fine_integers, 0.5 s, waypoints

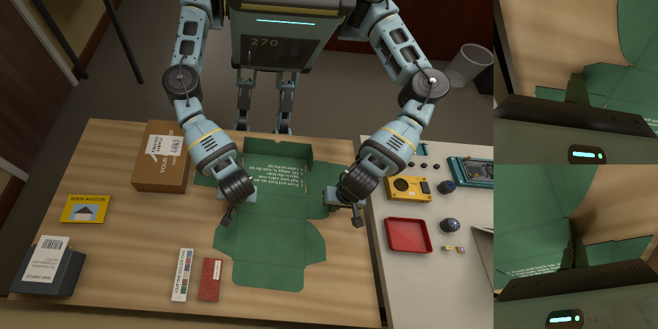R 593 -112 25, -26 1 -97, -6 -100 0, 2. L 609 204 13, 0 1 -100, -6 -100 -1, 0. Base. Camera 893 -110 805, -48 3 -88, -4 100 5
59260,-11194,2499,-31076,994,4073,228,60948,20352,1269,-31278,998,9,0,0,0,0

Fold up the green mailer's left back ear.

59161,-10923,2481,-30960,984,3981,144,60872,18959,4039,-31407,932,35,140,3,-24,3
